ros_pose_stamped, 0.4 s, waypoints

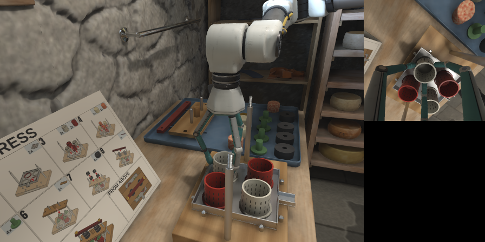R 509 -61 85, 0 0 -100, -100 -7 0, 58, tips 0 -34 199, 32 19 199, -30 18 199. Base. Camera 432 450 453, 31 -85 -43, -95 -31 -6
pose: {position: {x: 0.5093, y: -0.0606, z: 0.0846}, orientation: {x: -0.731, y: 0.683, z: 0.001, w: 0.000}}
gripper: {position: 0.0584}
thumb: {thumb_x: 0.0000, thumb_y: -0.0345, thumb_z: 0.1987}
index: {index_x: 0.0317, index_y: 0.0189, index_z: 0.1991}
middle: {middle_x: -0.0305, middle_y: 0.0180, middle_z: 0.1994}
base: {forward: 0.0000, left: 0.0000, turn_left: 0.000}

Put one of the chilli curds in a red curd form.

pose: {position: {x: 0.5302, y: -0.1061, z: 0.1322}, orientation: {x: -0.728, y: 0.685, z: 0.002, w: 0.003}}
gripper: {position: 0.0683}
thumb: {thumb_x: 0.0000, thumb_y: -0.0395, thumb_z: 0.1988}
index: {index_x: 0.0357, index_y: 0.0209, index_z: 0.1991}
middle: {middle_x: -0.0355, middle_y: 0.0200, middle_z: 0.1994}
